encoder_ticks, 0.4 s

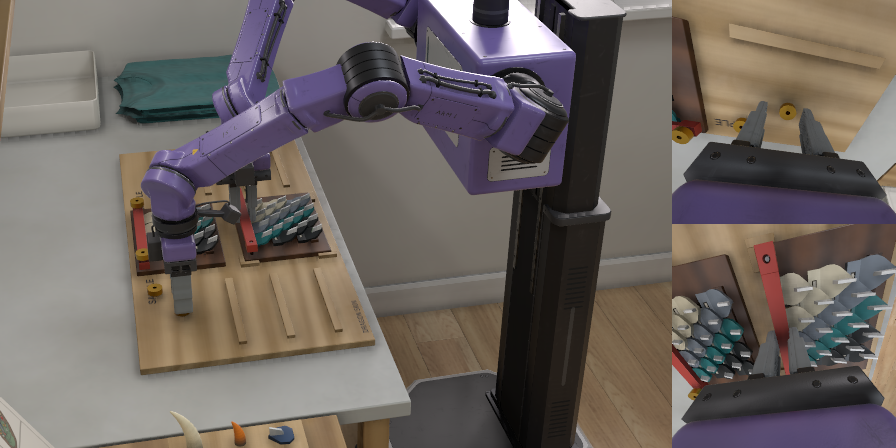R joints 122 3 46 90 -32 -66 -10, 486 -2 53, 0 -1 -100, -100 1 0, 17. L joints 119 11 21 68 -10 -67 34, 619 220 43, 0 0 -100, 2 100 0, 46. Torso joints 681. Base. Camera 708 1709 1044, -19 -84 -51, -97 22 0
3440,2083,2575,3073,1682,1302,1931,17,3405,2178,2283,2820,1934,1289,2437,46,681,0,0,2048

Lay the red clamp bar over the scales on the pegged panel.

3435,2080,2572,3072,1678,1308,1931,0,3400,2182,2281,2816,1933,1289,2431,50,682,0,0,2048
